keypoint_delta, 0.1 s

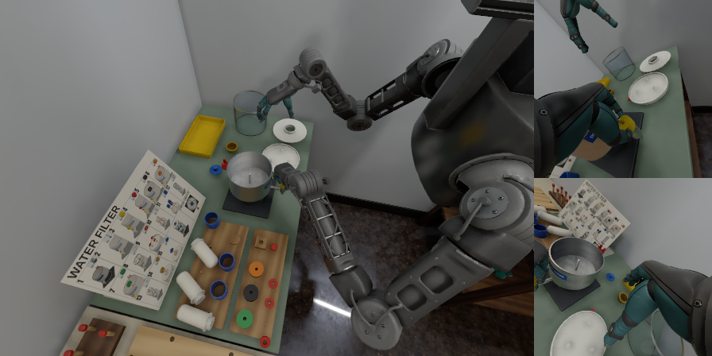R 56 605 690, 0 100 0, -99 0 -16, 96, tips 15 -12 123, 21 106 124, 4 106 125, -13 107 122. L 90 738 487, -6 99 11, 39 12 -91, 13, tips 15 -28 124, 15 -69 125, 6 -43 69, -10 -41 61. Base. Camera 1638, 3 82 57, 100 -3 0

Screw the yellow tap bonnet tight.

R500500500t500500500r500500500 L491499499502499515529501495t500491498i501510498m500500498r500500498 B500500500
